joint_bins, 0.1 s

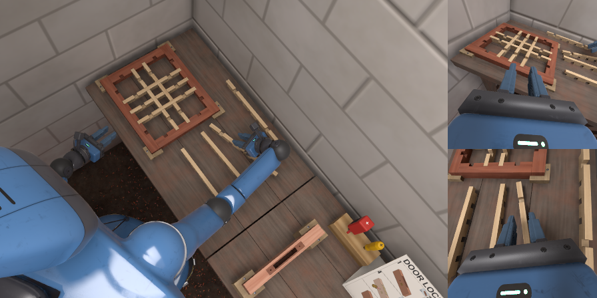R joints 23 33 63 46 -99 89, 627 -273 77, 19 69 -70, 96 -27 0, 28. L joints 6 -34 135 31 -37 147, 427 178 146, 90 -23 -36, -25 -97 0, 28. Torso joints 613. Base. Camera 46 -312 1482, 35 5 -94, 37 -92 9

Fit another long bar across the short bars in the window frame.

128 128 128 128 128 127 76 128 128 128 128 128 128 75 128 128 128 128
